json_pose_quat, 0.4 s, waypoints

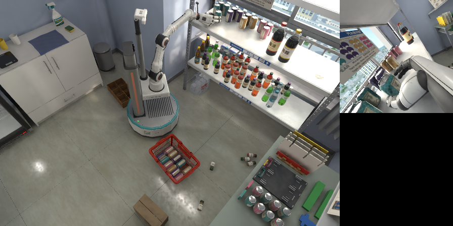R 742 335 1149, 85 46 -26, 48 -88 0, 75, tips 22 18 177, 34 115 178, 9 114 178, -14 57 88, -31 56 80. Base. Camera -109 -1609 2333, 11 58 -81, 98 -19 1
{"arm": {"position": [0.742, 0.335, 1.149], "rotation": [0.151, -0.768, -0.196, -0.590], "gripper": 0.075, "thumb": [0.022, 0.018, 0.177], "index": [0.034, 0.115, 0.178], "middle": [0.009, 0.114, 0.178], "ring": [-0.014, 0.057, 0.088], "little": [-0.031, 0.056, 0.080]}, "base": [0.000, 0.000, 0.000]}

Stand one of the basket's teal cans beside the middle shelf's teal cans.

{"arm": {"position": [0.725, 0.319, 1.146], "rotation": [0.186, -0.767, -0.253, -0.559], "gripper": 0.053, "thumb": [0.022, 0.031, 0.177], "index": [0.034, 0.102, 0.178], "middle": [0.009, 0.101, 0.178], "ring": [-0.014, 0.057, 0.094], "little": [-0.030, 0.055, 0.085]}}
